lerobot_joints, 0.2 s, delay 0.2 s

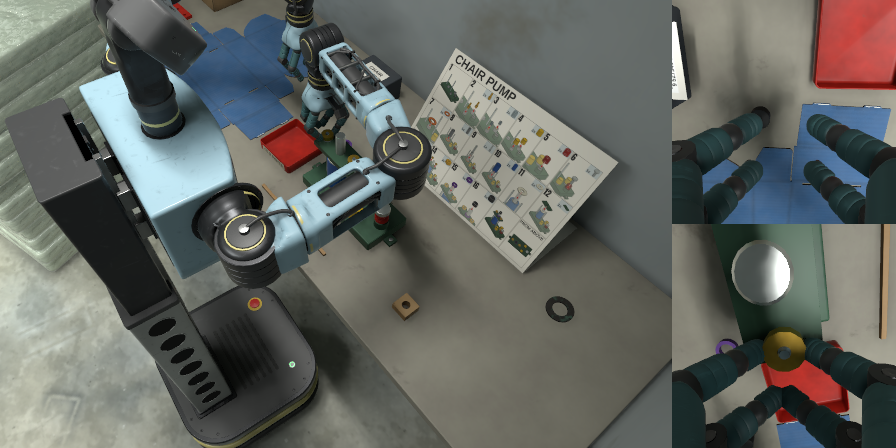R joints 94 6 -87 93 94 -93 -87, 388 66 157, -1 0 -100, -100 8 1, 19, tips 18 -17 130, 19 18 131, -19 3 129, -19 -7 129. L joints 101 61 -95 109 -84 93 -125, 452 259 161, 0 0 -100, -99 -13 0, 28, tips 18 22 131, 19 -22 131, -19 -23 131, -19 22 131. Torso joints 671. Base. Camera -39 -632 999, 31 46 -83, 84 -55 0
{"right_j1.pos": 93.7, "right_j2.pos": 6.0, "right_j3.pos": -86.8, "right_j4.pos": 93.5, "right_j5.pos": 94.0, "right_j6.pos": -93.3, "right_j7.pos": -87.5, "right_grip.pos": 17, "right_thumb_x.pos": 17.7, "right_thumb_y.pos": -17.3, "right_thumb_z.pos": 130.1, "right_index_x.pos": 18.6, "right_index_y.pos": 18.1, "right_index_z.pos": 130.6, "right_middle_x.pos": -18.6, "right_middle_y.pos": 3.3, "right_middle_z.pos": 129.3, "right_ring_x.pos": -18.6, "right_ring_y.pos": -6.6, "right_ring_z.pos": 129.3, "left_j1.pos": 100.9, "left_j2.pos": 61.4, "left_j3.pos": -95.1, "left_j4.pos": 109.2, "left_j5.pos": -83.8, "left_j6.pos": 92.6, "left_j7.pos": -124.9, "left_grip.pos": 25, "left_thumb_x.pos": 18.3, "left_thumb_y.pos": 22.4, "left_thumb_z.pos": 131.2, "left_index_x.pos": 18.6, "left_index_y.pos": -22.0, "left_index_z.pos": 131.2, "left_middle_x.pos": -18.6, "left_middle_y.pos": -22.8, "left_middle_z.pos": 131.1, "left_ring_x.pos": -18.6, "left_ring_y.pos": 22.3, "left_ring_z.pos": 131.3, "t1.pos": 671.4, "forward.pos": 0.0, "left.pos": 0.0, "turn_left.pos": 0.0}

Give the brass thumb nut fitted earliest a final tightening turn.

{"right_j1.pos": 93.9, "right_j2.pos": 5.9, "right_j3.pos": -87.0, "right_j4.pos": 92.8, "right_j5.pos": 93.9, "right_j6.pos": -93.4, "right_j7.pos": -76.5, "right_grip.pos": 4, "right_thumb_x.pos": 18.6, "right_thumb_y.pos": 3.3, "right_thumb_z.pos": 120.4, "right_index_x.pos": 16.6, "right_index_y.pos": -13.8, "right_index_z.pos": 113.6, "right_middle_x.pos": -18.6, "right_middle_y.pos": -23.5, "right_middle_z.pos": 110.4, "right_ring_x.pos": -18.6, "right_ring_y.pos": 20.1, "right_ring_z.pos": 111.4, "left_j1.pos": 100.9, "left_j2.pos": 61.4, "left_j3.pos": -95.1, "left_j4.pos": 109.3, "left_j5.pos": -83.9, "left_j6.pos": 92.6, "left_j7.pos": -124.9, "left_grip.pos": 25, "left_thumb_x.pos": 18.3, "left_thumb_y.pos": 22.2, "left_thumb_z.pos": 131.6, "left_index_x.pos": 18.6, "left_index_y.pos": -22.4, "left_index_z.pos": 131.3, "left_middle_x.pos": -18.6, "left_middle_y.pos": -22.2, "left_middle_z.pos": 131.3, "left_ring_x.pos": -18.6, "left_ring_y.pos": 22.6, "left_ring_z.pos": 131.4, "t1.pos": 671.4, "forward.pos": 0.0, "left.pos": 0.0, "turn_left.pos": 0.0}
